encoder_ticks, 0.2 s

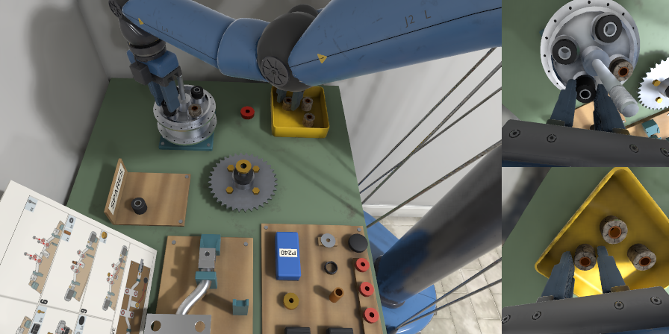R joints -14 -8 100 0 -92 -57, 374 -144 30, 0 0 -100, -95 32 0, 34. L joints -17 41 48 0 -96 90, 607 55 127, -13 4 -99, -95 29 14, 27. Torso joints 820. Base. Camera 273 512 676, 16 -54 -83, -94 -33 4
1892,1953,3190,2047,1000,1395,34,1856,2511,2593,2049,951,3070,27,820,0,0,2048

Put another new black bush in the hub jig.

1892,1953,3188,2048,1001,1395,42,1857,2528,2557,2049,967,3069,17,820,0,0,2048
